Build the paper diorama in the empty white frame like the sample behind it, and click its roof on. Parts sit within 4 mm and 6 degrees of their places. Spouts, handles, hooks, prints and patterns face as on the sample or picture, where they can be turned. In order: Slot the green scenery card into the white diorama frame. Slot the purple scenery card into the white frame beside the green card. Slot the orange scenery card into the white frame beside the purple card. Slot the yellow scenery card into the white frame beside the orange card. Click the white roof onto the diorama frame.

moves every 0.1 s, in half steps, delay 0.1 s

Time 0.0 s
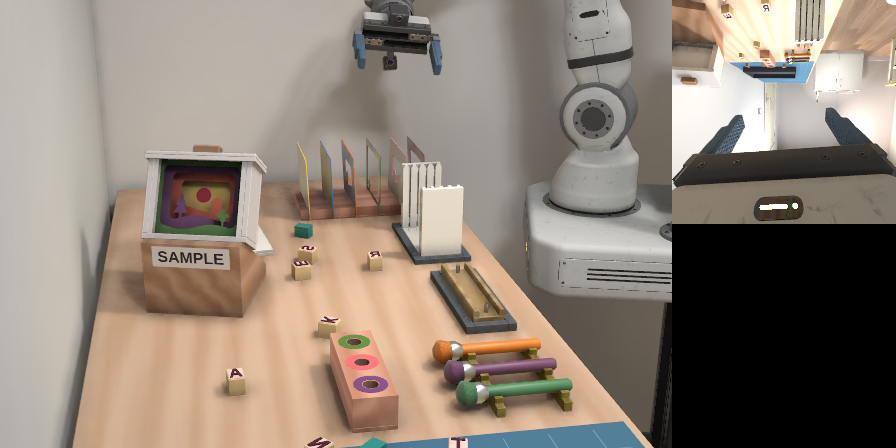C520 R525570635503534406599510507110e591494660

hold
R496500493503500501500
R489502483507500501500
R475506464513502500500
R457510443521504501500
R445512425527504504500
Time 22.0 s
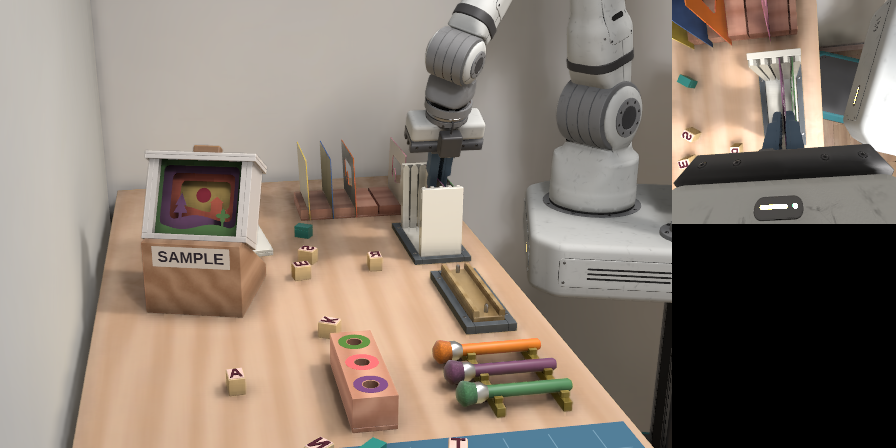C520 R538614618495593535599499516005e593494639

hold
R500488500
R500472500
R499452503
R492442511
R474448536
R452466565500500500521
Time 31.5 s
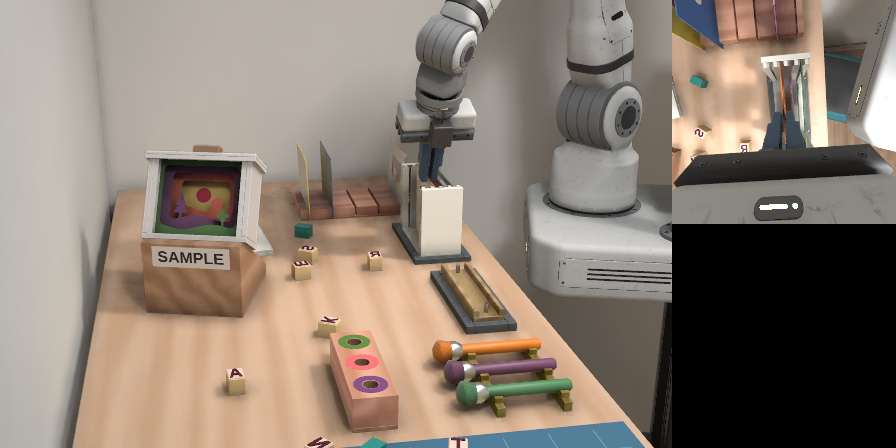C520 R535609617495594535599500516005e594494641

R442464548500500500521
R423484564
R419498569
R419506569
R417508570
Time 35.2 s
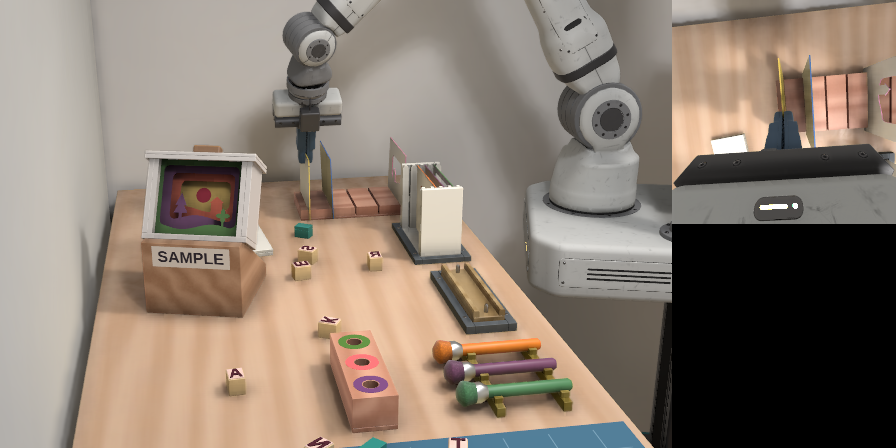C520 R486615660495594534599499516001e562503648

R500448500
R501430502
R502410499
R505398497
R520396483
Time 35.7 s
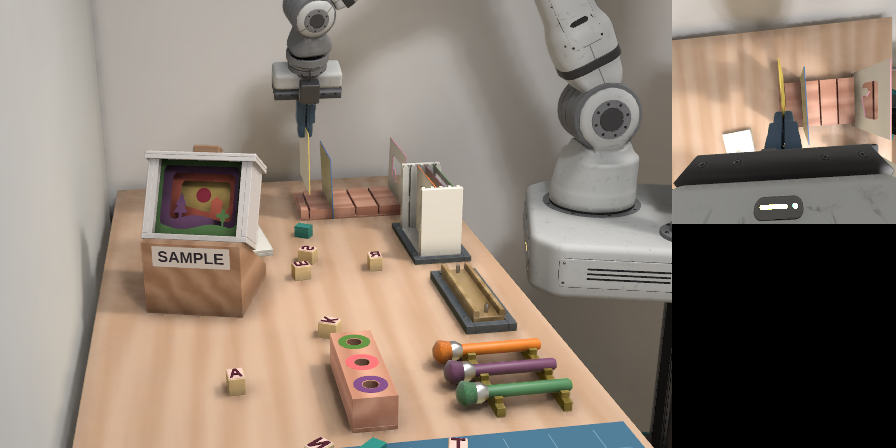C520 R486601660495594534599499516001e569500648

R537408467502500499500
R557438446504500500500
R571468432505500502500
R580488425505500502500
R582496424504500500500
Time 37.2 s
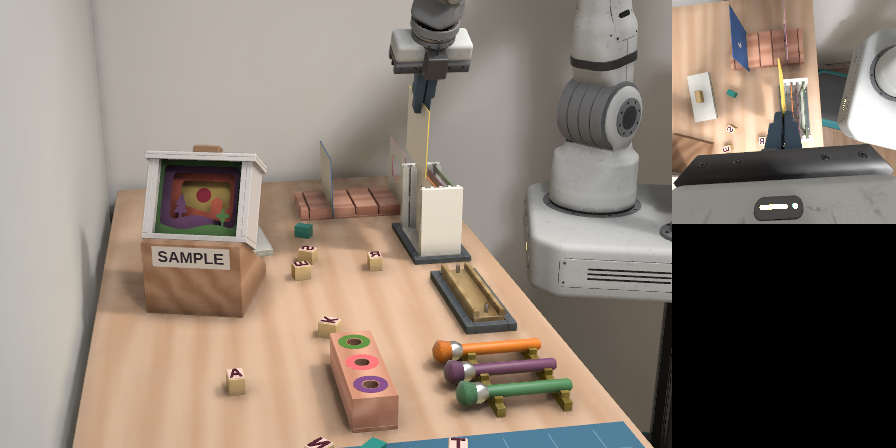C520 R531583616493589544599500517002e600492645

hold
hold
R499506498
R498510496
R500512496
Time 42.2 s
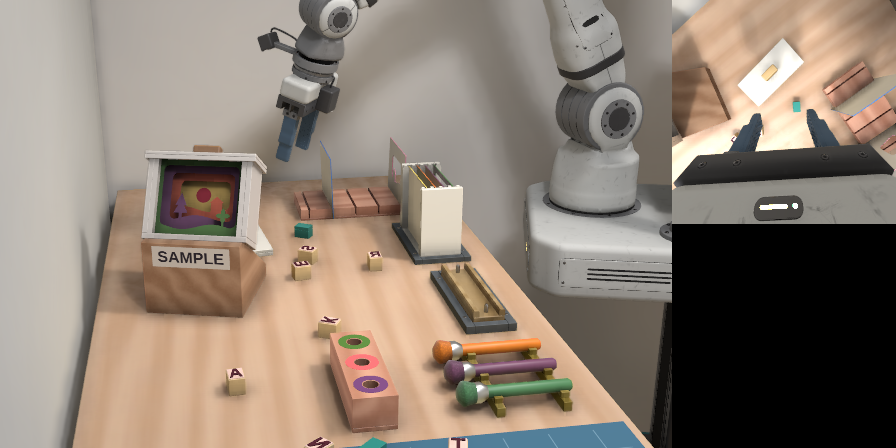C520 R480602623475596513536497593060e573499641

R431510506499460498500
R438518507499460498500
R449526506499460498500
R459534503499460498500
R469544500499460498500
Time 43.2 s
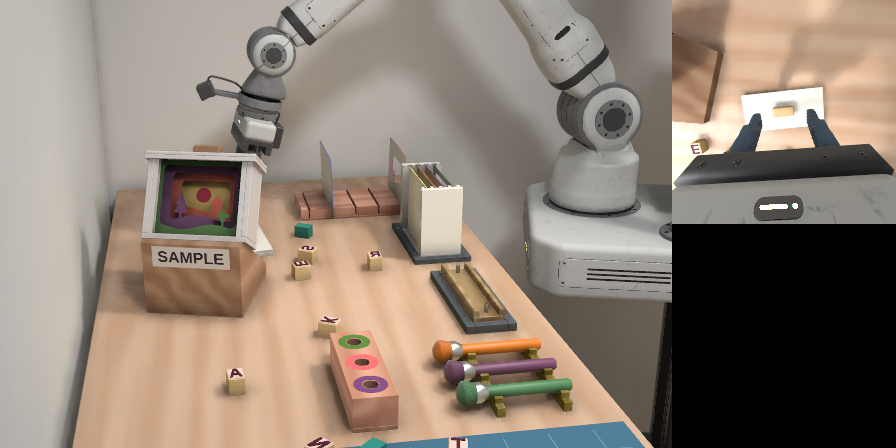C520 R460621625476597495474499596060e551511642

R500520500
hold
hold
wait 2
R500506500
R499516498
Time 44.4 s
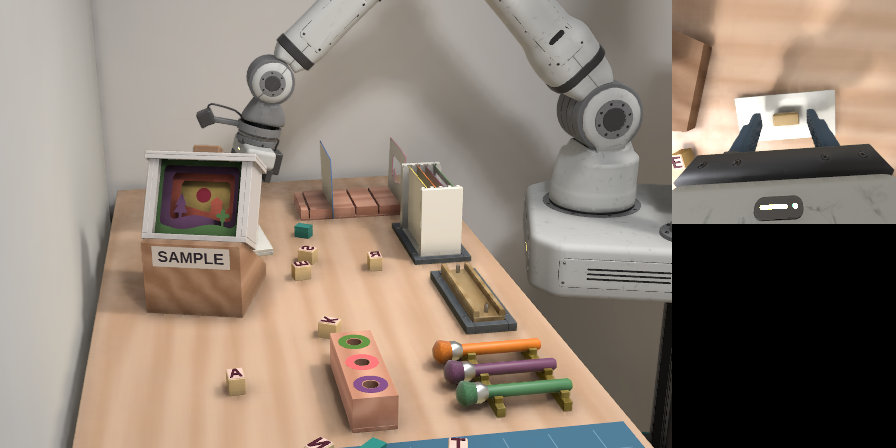C520 R459631625476597494473499596060e545516641

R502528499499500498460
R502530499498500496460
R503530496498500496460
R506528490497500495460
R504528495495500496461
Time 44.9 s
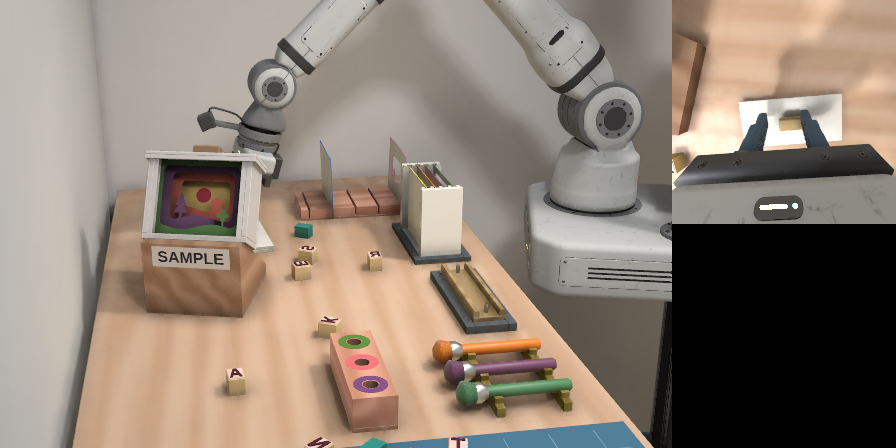C520 R459632625474596496473497596039e544516640

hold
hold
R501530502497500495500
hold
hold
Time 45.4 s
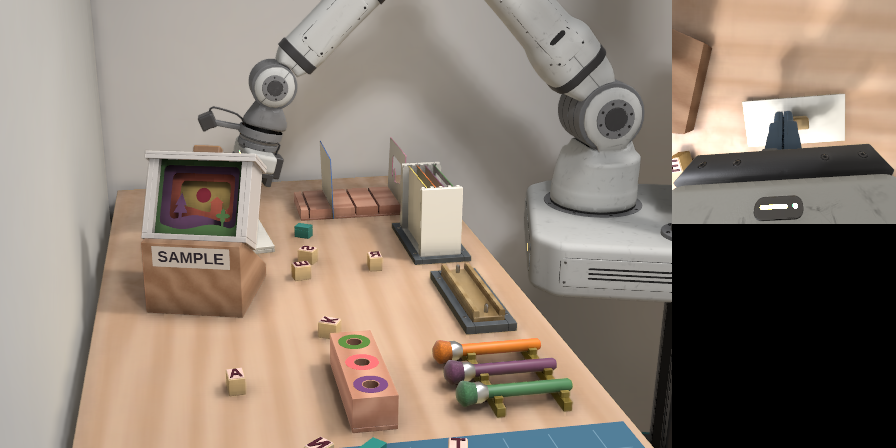C520 R459632624474596494473499596000e544516641

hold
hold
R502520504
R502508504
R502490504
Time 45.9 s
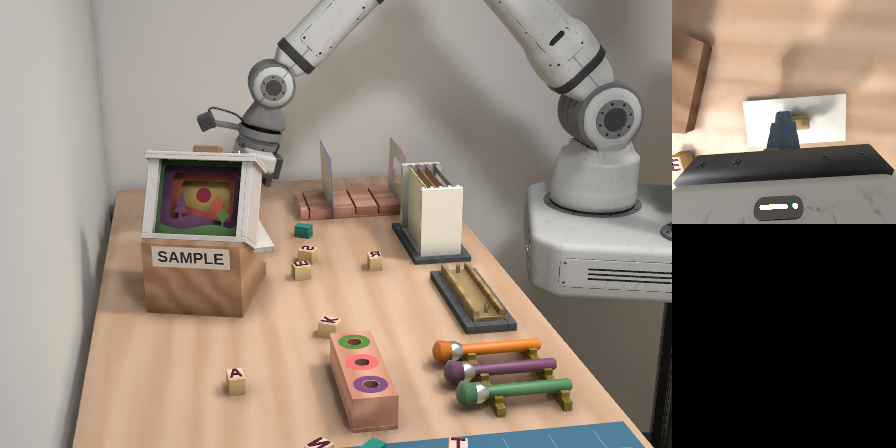C520 R459632624475597493473500596000e544516641

R501470502502500499540
R501460502500500500540
R500468500500500500540
R499484503500500500540
R500494500500500500540
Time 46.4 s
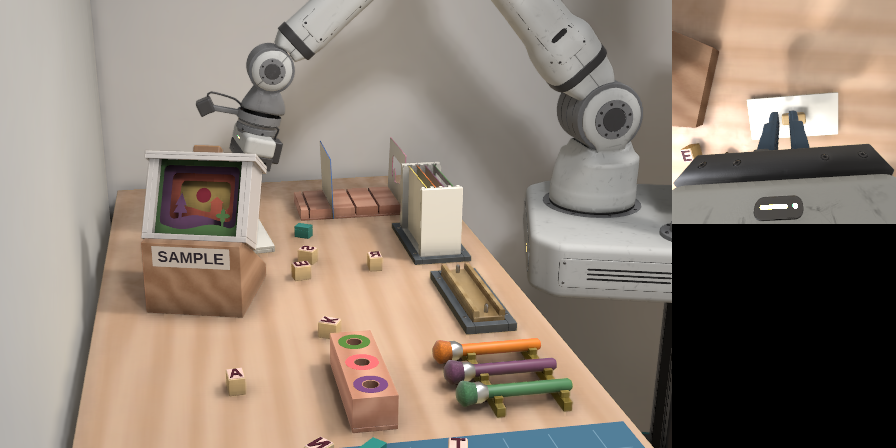C520 R459625625476597494473499596017e547514641

R502498499500500500540
R500500500500500500534
hold
hold
hold
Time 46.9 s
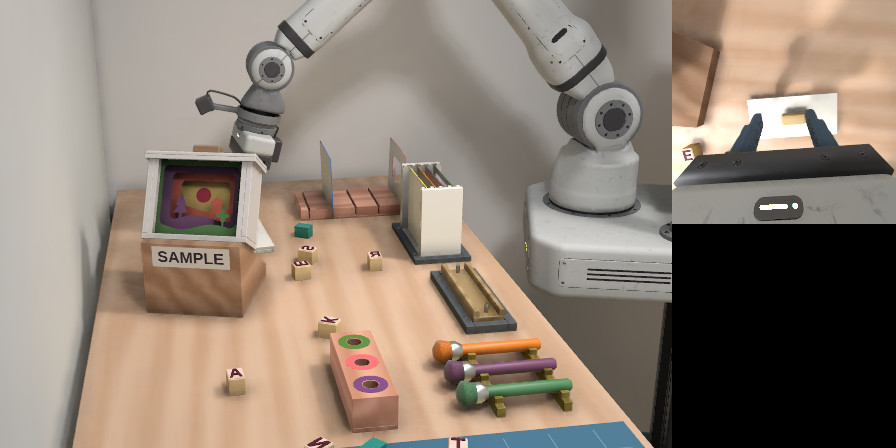C520 R459625625476597494473499596062e548513641

hold
R503506505
R505512513500502500500
R506522520502504499500
R506530520
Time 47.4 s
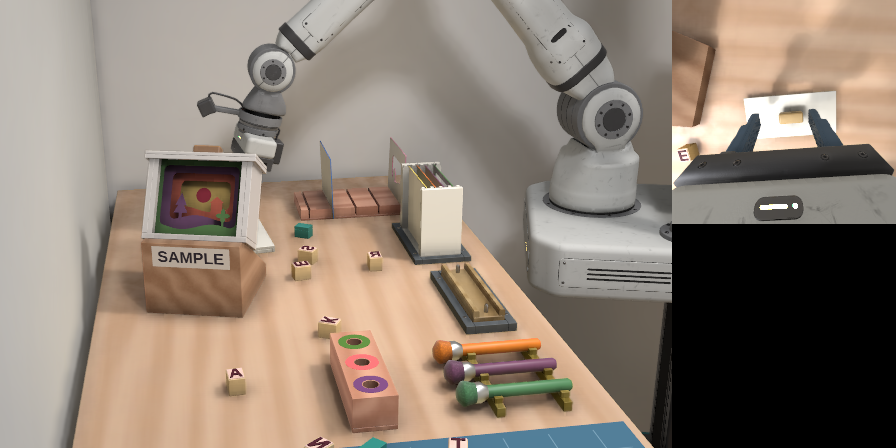C520 R460627626476597494474499596065e547514642

R504534512
R501534506
R500528500
R500524500
hold
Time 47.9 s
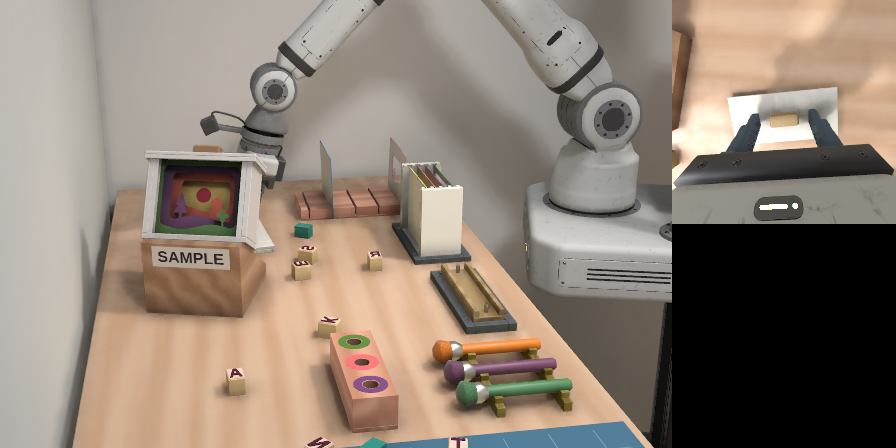C520 R460635628476597495474499597065e544516642

hold
hold
R502500499500500500460
R502500499500500500460
R500500500500500500460
hold
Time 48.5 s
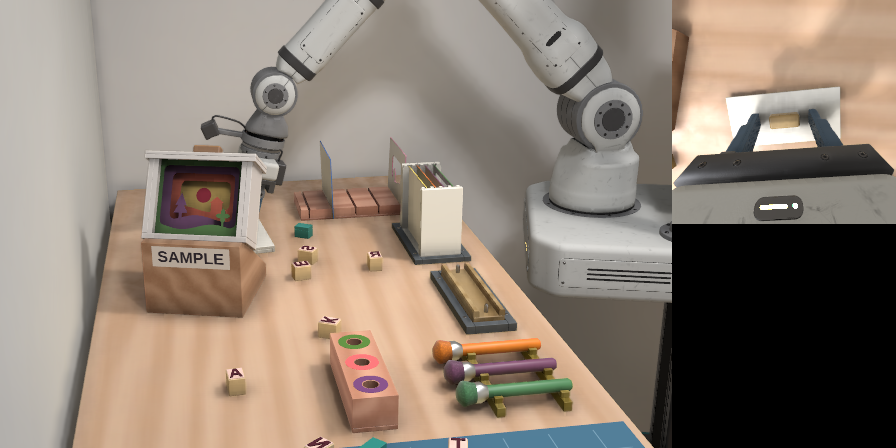C520 R460636628476597495474499597061e543517642

R500500500500500500460
R500500500500500500460
R502500499500500500461
hold
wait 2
R500488500
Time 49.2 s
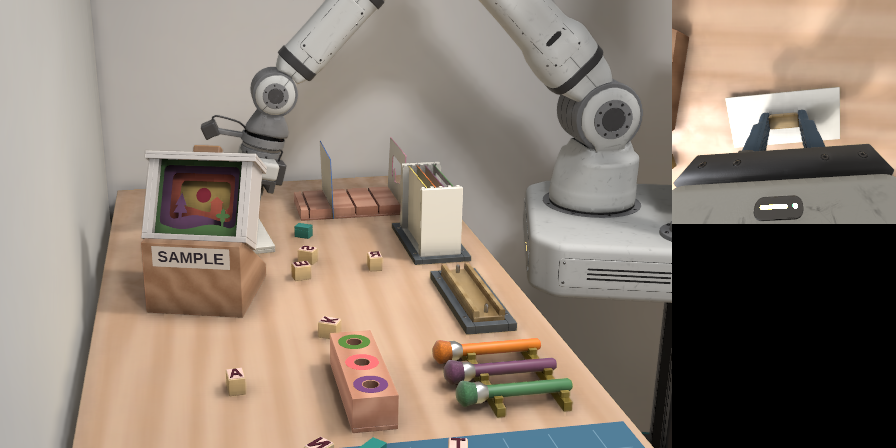C520 R460636628476597495474499597037e543517642

R500472500
R500448500
R501430502
R507410501500502500500
R518400500
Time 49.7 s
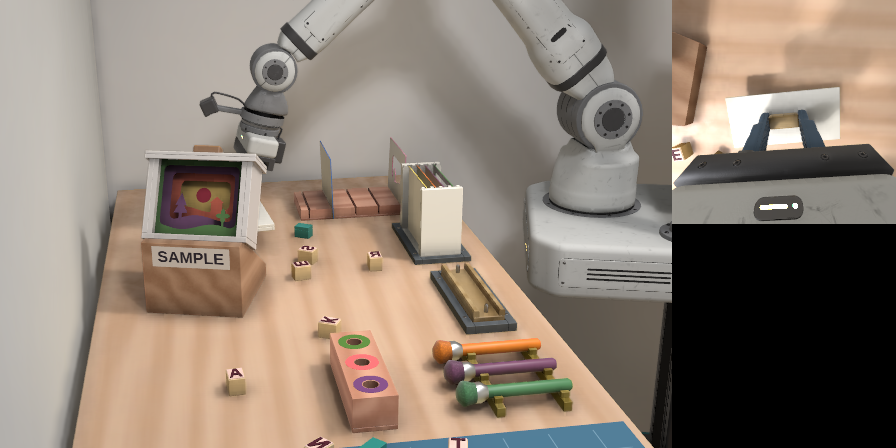C520 R461624628476597495475499597037e548513643

R538402496499504498500
R560414494499504498500
R581436492500504500500
R596456491500504500500
R603470490
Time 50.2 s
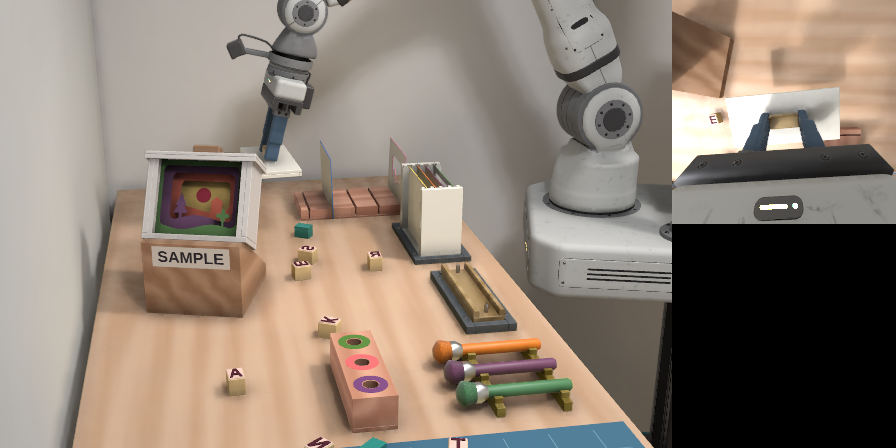C520 R475603627476597496478499598037e566502645

R605474491499502498500
R607476490499504498500
R607476490
R607476490500502500500
R607476490500502500500
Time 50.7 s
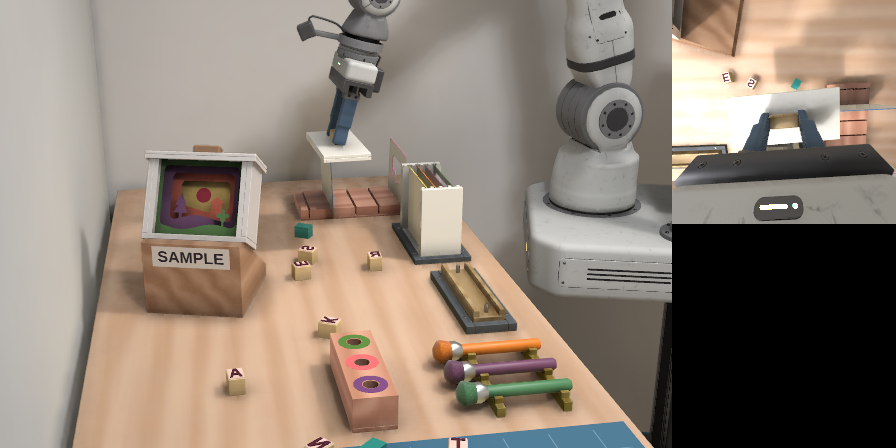C520 R502596624476597496480499598037e591494648

R607476490499504498500
R605476489
R598478490499502498500
R588482491
R564488494499502498500
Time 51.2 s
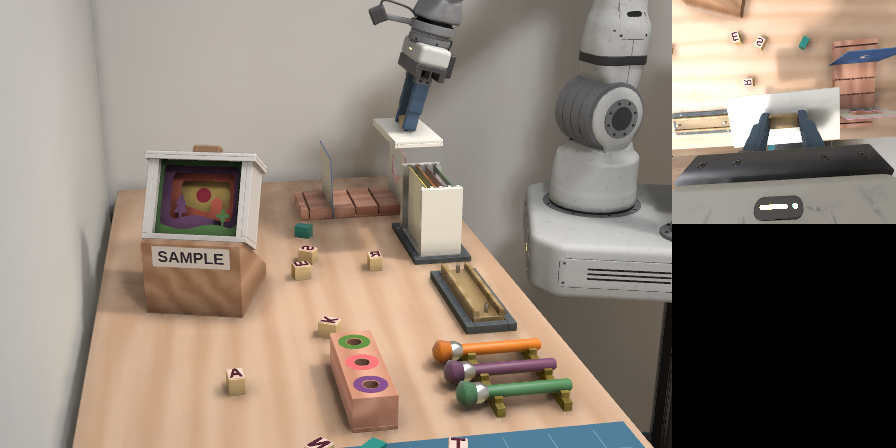C520 R528590621475597496483499599037e617492656

R540494495
R517498498
hold
R500498500
hold
R499502498
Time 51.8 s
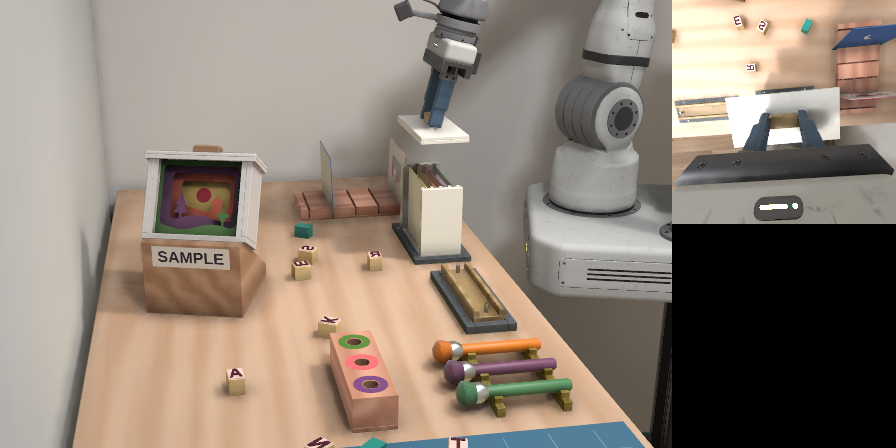C520 R536589620476597496484500599037e625494661

R496526500500502496500
R492550502499502489500
R490558503497502486500
R491552505494502485500
R495540503495500489500
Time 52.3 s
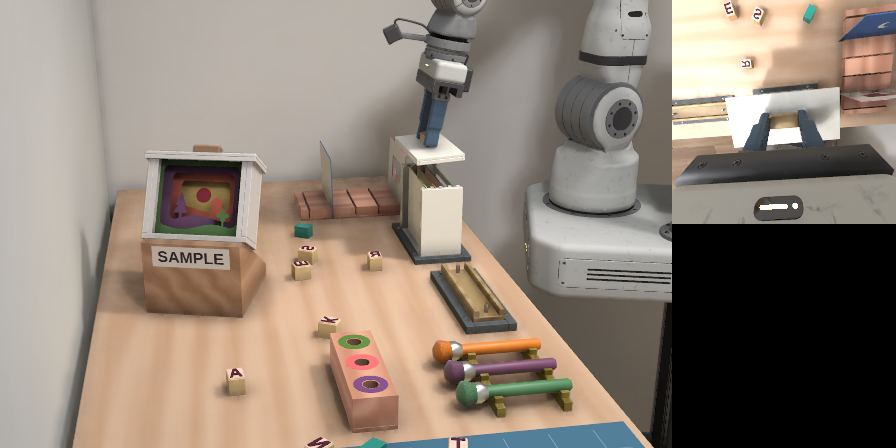C520 R534598620483598495485502599037e618492657

R495530503496500493500
R498522501500500496500
R501516497
R503510492
R503504489503500501500
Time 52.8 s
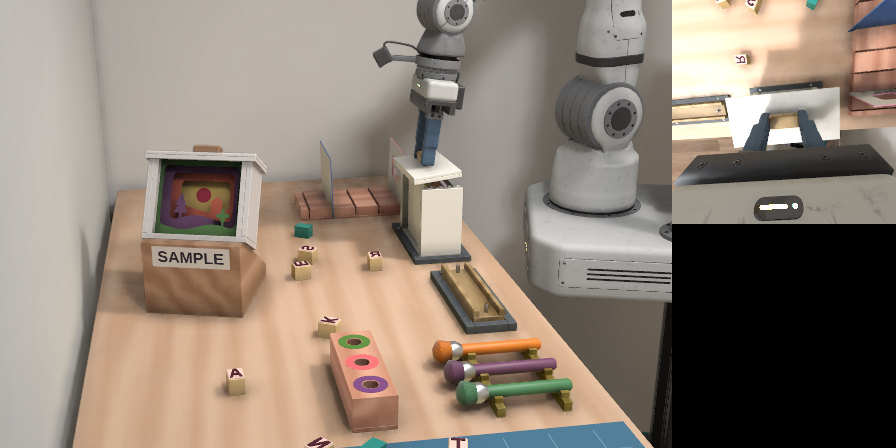C520 R534605620488599493485505599037e610492653

R504506491507500501500
R504508494512498501500
R508506498508500503500
R511504503502500504500
R512502505497500508500
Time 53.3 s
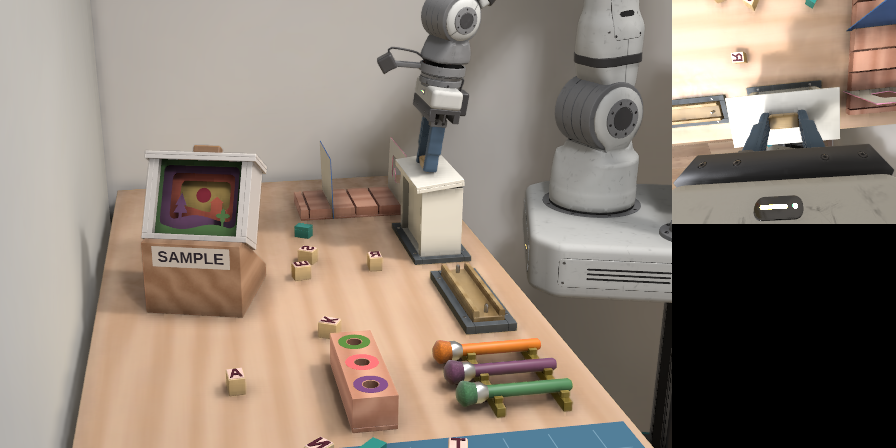C520 R535607619487599500485498599037e608492652

R507502501497500513500
R504504500497500515500
R501506502497500513500
R498506501497500508500
R495506498
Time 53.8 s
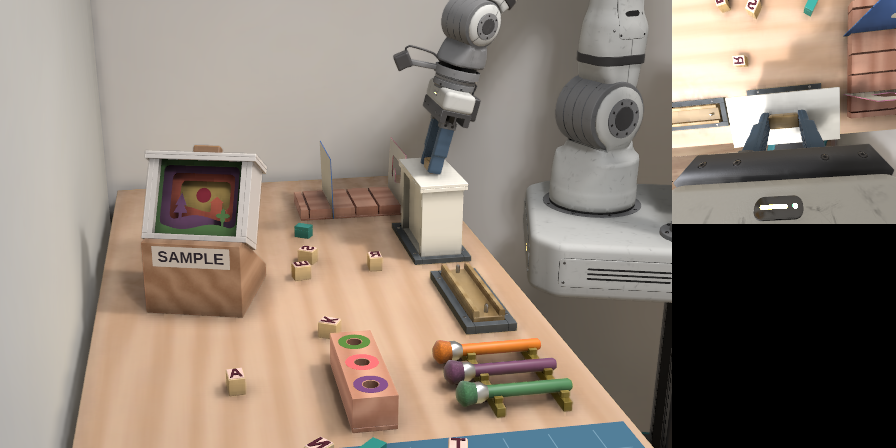C520 R536608620476597498485499599037e614492655

hold
hold
hold
hold
R497508499
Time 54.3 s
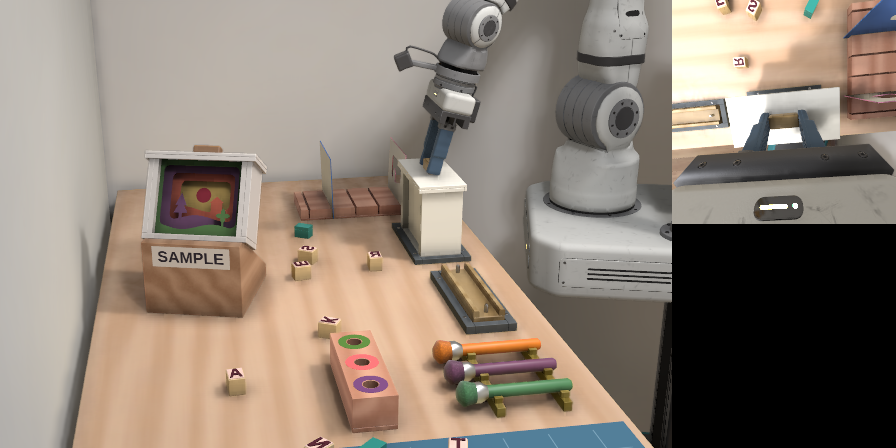C520 R536608620476597498485498599037e614492655

R497514499
R496520500
R495524498
R495528498
R493530499
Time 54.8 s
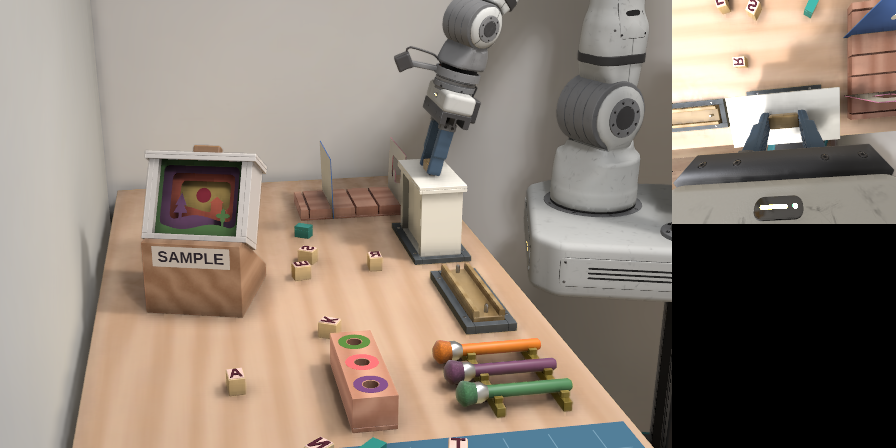C520 R536608620476597498485498599037e613492655

hold
hold
R495518498
R497506499
R497500499
R497494499
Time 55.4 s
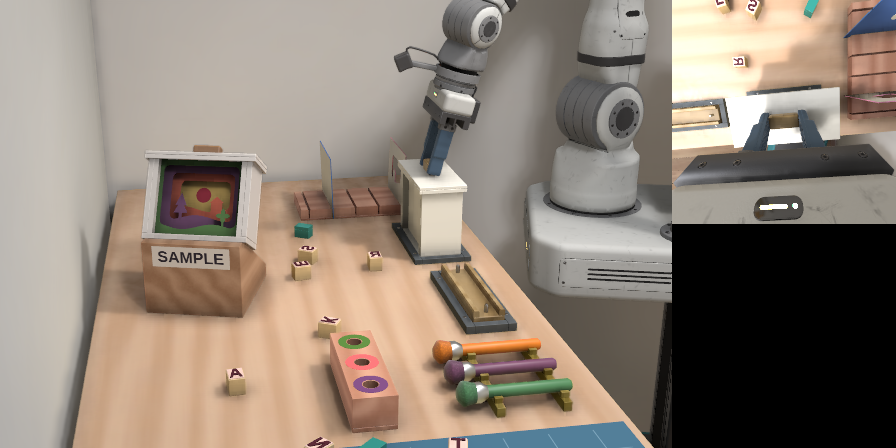C520 R536608620476597498485498599037e613492655

hold
hold
hold
hold
R497506499
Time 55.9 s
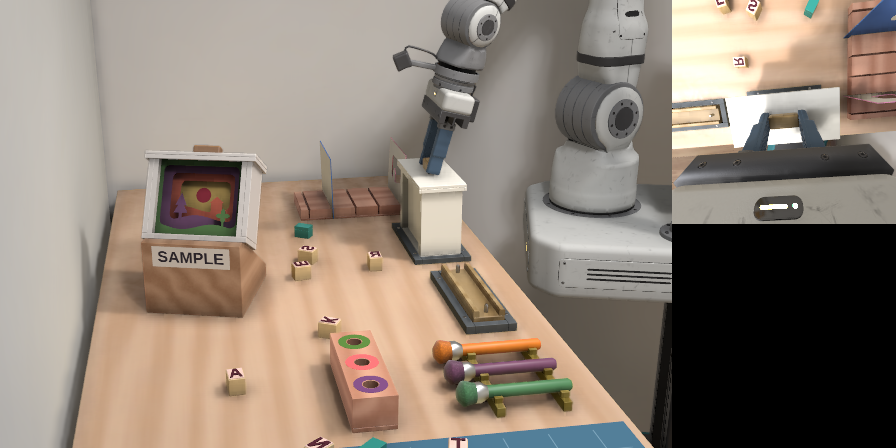C520 R535608620476597498485498599037e614492655

R497512499
R499506498
R500500500498502501510
R497500499500502500509
hold
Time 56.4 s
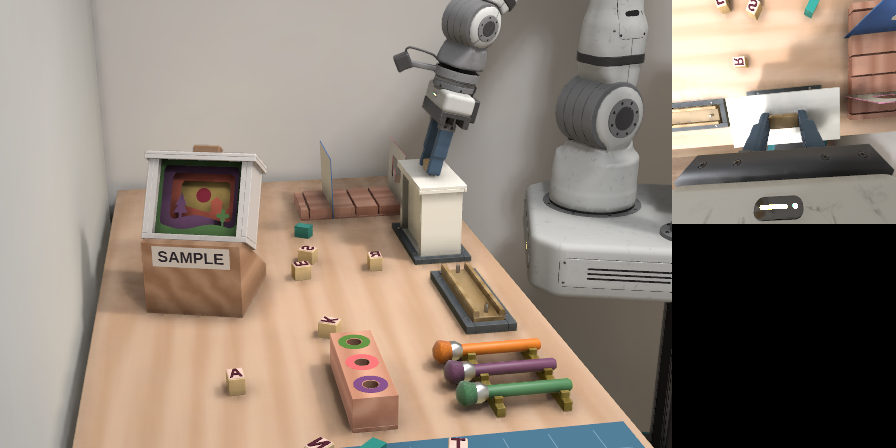C520 R536608620476597498485498599037e613492655

R500500500
R503498501498500501500
R503490501
R500480500
R500462500
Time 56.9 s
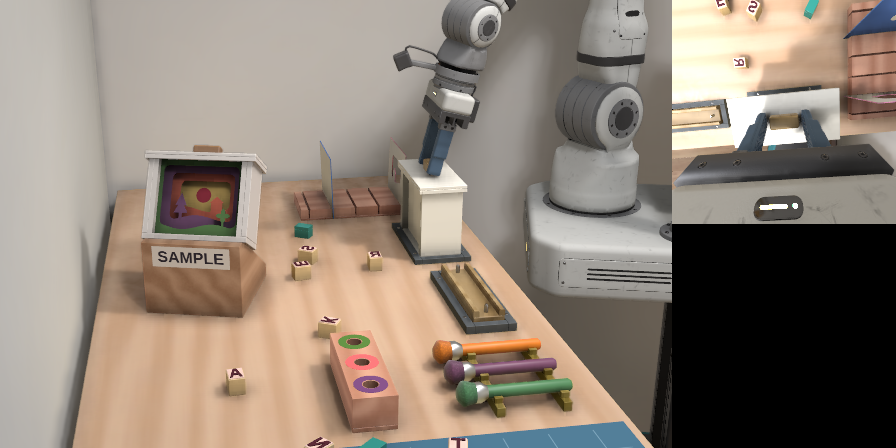C520 R535607620476597498485499599046e614492655

R501446502500500500529
R506428504
R514420506
R523426510
R530442514
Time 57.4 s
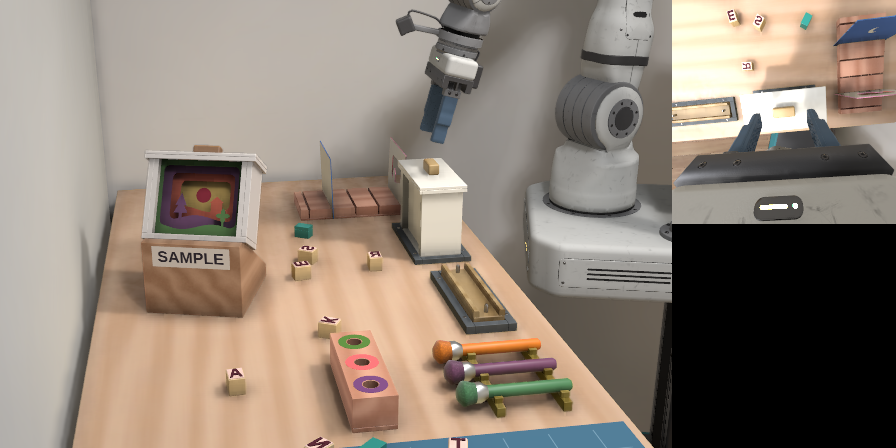C520 R537593620475597498485499599065e624493661

R527462513
R518476509
R509490504
hold
hold
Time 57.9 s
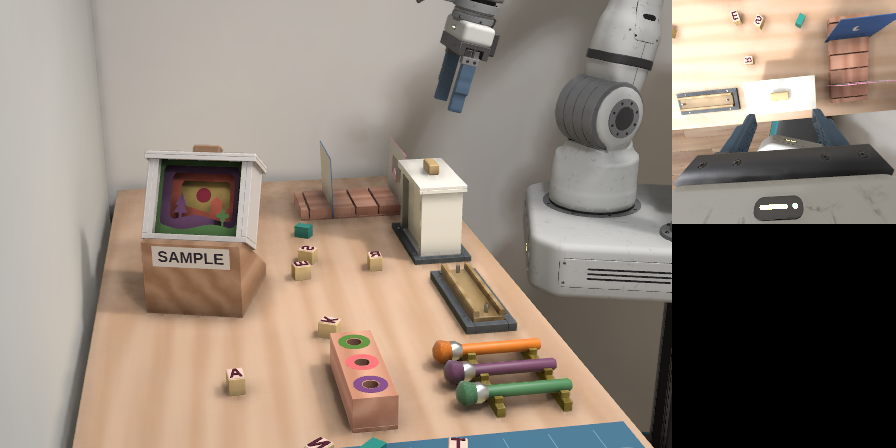C520 R542583623475597498485499599075e634496666

hold
hold
hold
hold
hold
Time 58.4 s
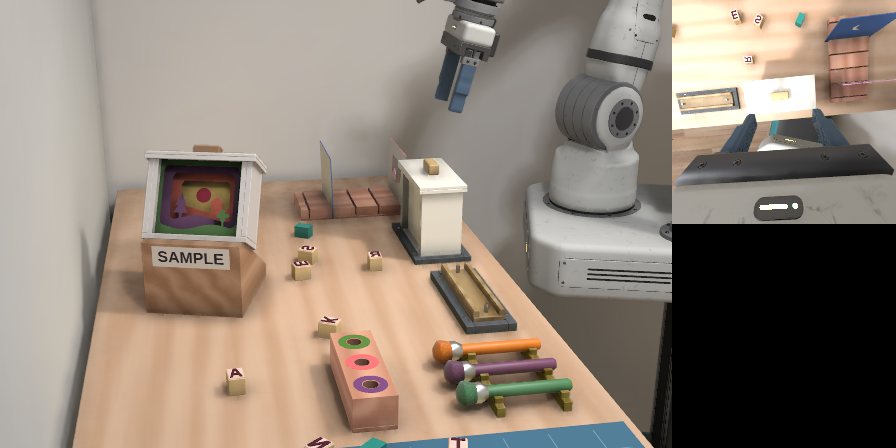C520 R542583623476597498485499599075e634496666

hold
hold
hold
hold
hold
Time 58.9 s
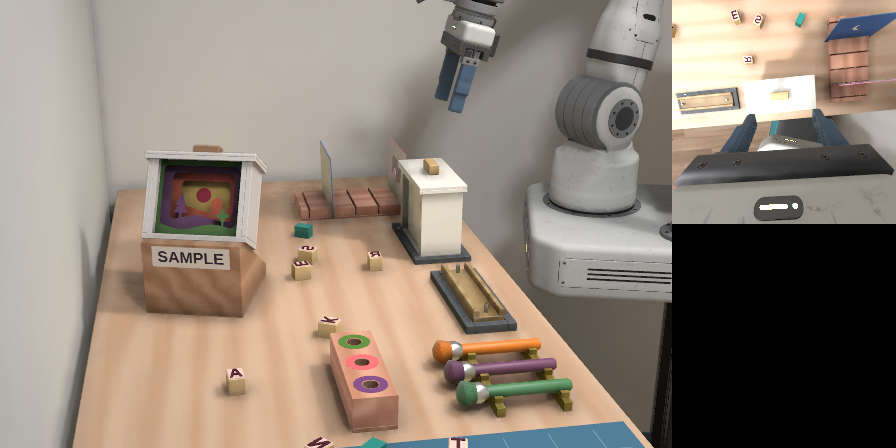C520 R542583623476597498485499599075e634496666

done
